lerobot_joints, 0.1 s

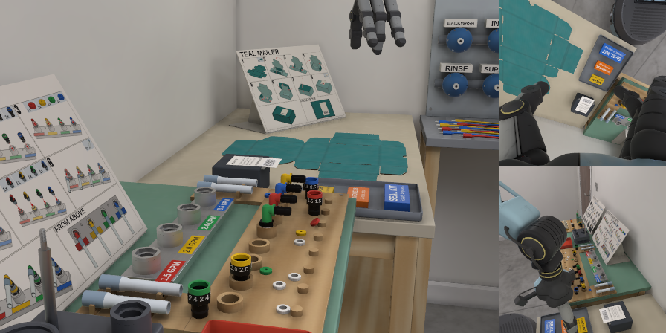R joints 78 32 22 96 -13 55 -141, 381 -606 281, 0 1 -100, 0 100 1, 121, tips 0 -75 176, 30 122 160, 0 70 178, -30 122 160. Torso joints 603. Camera 844 692 375, -14 -95 -28, -99 15 0
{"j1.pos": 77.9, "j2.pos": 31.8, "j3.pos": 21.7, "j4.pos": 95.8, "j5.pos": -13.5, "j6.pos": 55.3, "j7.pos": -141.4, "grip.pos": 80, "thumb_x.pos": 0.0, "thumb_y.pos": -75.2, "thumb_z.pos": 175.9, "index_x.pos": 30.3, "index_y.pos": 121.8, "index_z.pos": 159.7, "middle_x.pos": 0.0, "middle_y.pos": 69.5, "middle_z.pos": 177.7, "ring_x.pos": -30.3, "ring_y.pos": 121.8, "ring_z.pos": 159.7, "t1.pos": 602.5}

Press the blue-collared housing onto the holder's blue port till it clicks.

{"j1.pos": 76.2, "j2.pos": 31.7, "j3.pos": 21.7, "j4.pos": 98.1, "j5.pos": -13.6, "j6.pos": 53.3, "j7.pos": -139.2, "grip.pos": 69, "thumb_x.pos": 0.0, "thumb_y.pos": -68.2, "thumb_z.pos": 175.9, "index_x.pos": 30.3, "index_y.pos": 124.4, "index_z.pos": 157.0, "middle_x.pos": 0.0, "middle_y.pos": 58.5, "middle_z.pos": 177.7, "ring_x.pos": -30.3, "ring_y.pos": 124.4, "ring_z.pos": 157.0, "t1.pos": 602.5}
